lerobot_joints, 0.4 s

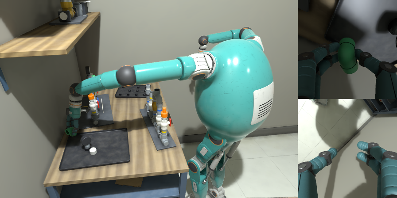R joints 76 74 -69 117 89 -82 42, 405 -250 144, 1 0 -100, 95 31 1, 37, tips 0 -28 145, 12 26 146, -12 26 147. L joints 53 87 -75 49 -83 60 159, 366 779 72, -1 30 -95, -100 -3 0, 22, tips 0 19 144, 12 -22 146, -12 -17 146. Torso joints 482. Base. Camera -591 939 745, 72 -50 -49, -58 -81 -3
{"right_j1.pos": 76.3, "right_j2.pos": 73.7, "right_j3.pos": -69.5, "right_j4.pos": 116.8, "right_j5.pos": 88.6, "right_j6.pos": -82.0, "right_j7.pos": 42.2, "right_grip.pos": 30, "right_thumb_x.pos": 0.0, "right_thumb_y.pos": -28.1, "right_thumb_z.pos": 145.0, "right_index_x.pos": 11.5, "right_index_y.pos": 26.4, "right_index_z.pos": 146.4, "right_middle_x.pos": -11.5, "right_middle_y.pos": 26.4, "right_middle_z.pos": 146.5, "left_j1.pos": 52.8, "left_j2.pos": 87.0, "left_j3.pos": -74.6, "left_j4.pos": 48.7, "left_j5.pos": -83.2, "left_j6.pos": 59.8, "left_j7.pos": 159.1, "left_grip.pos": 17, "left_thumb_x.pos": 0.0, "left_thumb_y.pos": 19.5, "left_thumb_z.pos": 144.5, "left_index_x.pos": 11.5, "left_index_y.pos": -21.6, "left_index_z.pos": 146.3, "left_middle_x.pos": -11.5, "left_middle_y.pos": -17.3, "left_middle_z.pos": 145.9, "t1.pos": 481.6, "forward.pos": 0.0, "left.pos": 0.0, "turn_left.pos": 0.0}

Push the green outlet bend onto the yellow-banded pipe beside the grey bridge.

{"right_j1.pos": 76.2, "right_j2.pos": 73.7, "right_j3.pos": -69.5, "right_j4.pos": 116.8, "right_j5.pos": 88.6, "right_j6.pos": -81.9, "right_j7.pos": 42.2, "right_grip.pos": 30, "right_thumb_x.pos": 0.0, "right_thumb_y.pos": -28.2, "right_thumb_z.pos": 145.0, "right_index_x.pos": 11.5, "right_index_y.pos": 26.7, "right_index_z.pos": 146.5, "right_middle_x.pos": -11.5, "right_middle_y.pos": 27.2, "right_middle_z.pos": 146.6, "left_j1.pos": 50.9, "left_j2.pos": 100.4, "left_j3.pos": -73.2, "left_j4.pos": 71.6, "left_j5.pos": -84.0, "left_j6.pos": 55.0, "left_j7.pos": 152.9, "left_grip.pos": 5, "left_thumb_x.pos": 0.0, "left_thumb_y.pos": -0.6, "left_thumb_z.pos": 135.5, "left_index_x.pos": 11.5, "left_index_y.pos": -3.2, "left_index_z.pos": 139.1, "left_middle_x.pos": -11.5, "left_middle_y.pos": -2.0, "left_middle_z.pos": 139.6, "t1.pos": 481.6, "forward.pos": 0.0, "left.pos": 0.0, "turn_left.pos": 0.0}
